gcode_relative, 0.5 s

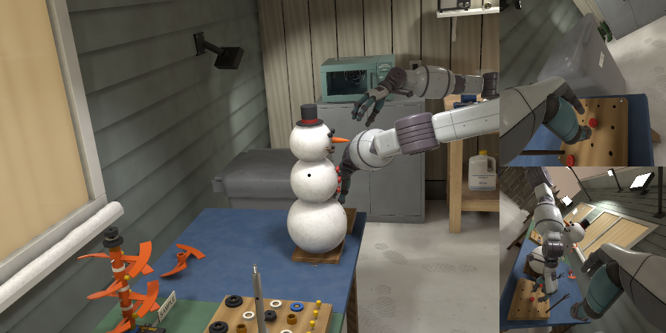R 718 -344 357, 46 32 -83, 33 80 49, 78, tips 21 9 153, 30 107 154, 6 107 154. L 822 -156 60, 18 14 -97, -63 77 0, 17, tips 21 -32 154, 23 -85 155, 9 -54 93. Base. Camera 484 1828 914, 31 -90 -32, -95 -30 -10

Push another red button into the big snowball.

T1 G91 G1 X0.0 Y0.0 Z0.0 A0.0 B0.0 C0.0 S78.0
T2 G91 G1 X0.7 Y-0.2 Z-6.2 A0.0 B0.0 C0.0 S17.8
